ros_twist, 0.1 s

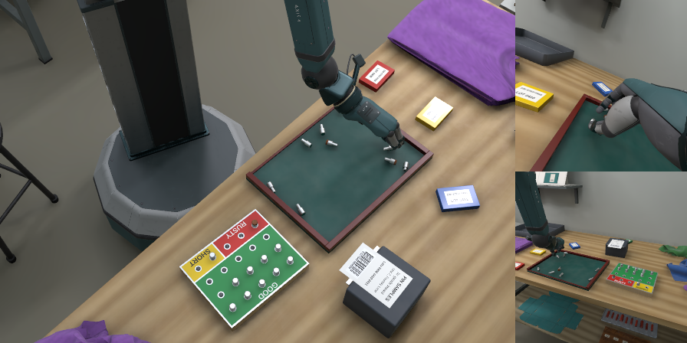R 555 409 41, 11 42 -90, 93 26 24, 10, tips 15 29 124, 15 64 126, 6 43 73. Camera 1164 -145 1133, -50 19 -84, 38 93 -1

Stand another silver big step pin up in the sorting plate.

twist: {linear: {x: 0.002, y: -0.004, z: -0.011}, angular: {x: 1.24, y: 0.68, z: -0.94}}
gripper: {position: 0.009}
thumb: {thumb_x: 0.000, thumb_y: 0.000, thumb_z: 0.000}
index: {index_x: 0.000, index_y: 0.000, index_z: 0.000}
middle: {middle_x: 0.000, middle_y: 0.000, middle_z: 0.000}
